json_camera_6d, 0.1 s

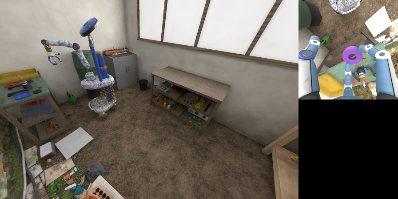R -1339 -525 1422, -5 79 61, -26 58 -77, 88, tips 0 -82 147, 32 19 147, -32 18 147. Base. Camera 1591, 4 -80 -60
{"arm": {"position": [-1.339, -0.525, 1.422], "rotation": [0.963, 0.196, -0.183, -0.264, 0.579, -0.771], "gripper": 0.088, "thumb": [0.000, -0.082, 0.147], "index": [0.032, 0.019, 0.147], "middle": [-0.032, 0.018, 0.147]}, "base": [0.000, 0.000, 0.000]}

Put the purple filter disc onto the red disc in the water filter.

{"arm": {"position": [-1.340, -0.535, 1.408], "rotation": [0.977, 0.157, -0.144, -0.210, 0.590, -0.779], "gripper": 0.073, "thumb": [0.000, -0.082, 0.147], "index": [0.026, 0.018, 0.146], "middle": [-0.026, 0.017, 0.146]}, "base": [0.000, 0.000, 0.000]}
